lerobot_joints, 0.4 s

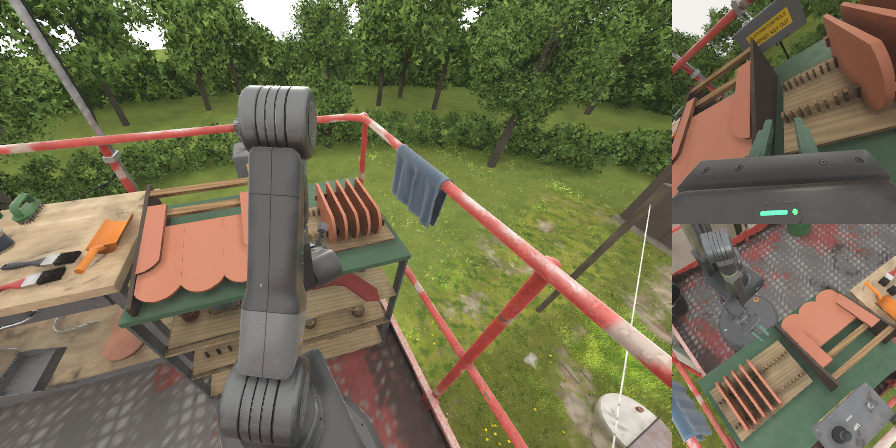R joints 34 43 131 -36 -64 31, 471 -200 126, 93 1 -38, -16 -89 -43, 30. Torso joints 463. Base. Camera -95 -41 693, 67 -36 -65, -47 -88 0
{"j1.pos": 34.2, "j2.pos": 43.5, "j3.pos": 131.1, "j4.pos": -36.4, "j5.pos": -63.6, "j6.pos": 30.8, "grip.pos": 27, "t1.pos": 463.1, "forward.pos": 0.0, "left.pos": 0.0, "turn_left.pos": 0.0}

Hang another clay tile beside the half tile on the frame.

{"j1.pos": 46.9, "j2.pos": 45.5, "j3.pos": 125.9, "j4.pos": -43.1, "j5.pos": -60.7, "j6.pos": 18.0, "grip.pos": 27, "t1.pos": 463.0, "forward.pos": 0.0, "left.pos": -0.1, "turn_left.pos": 0.0}
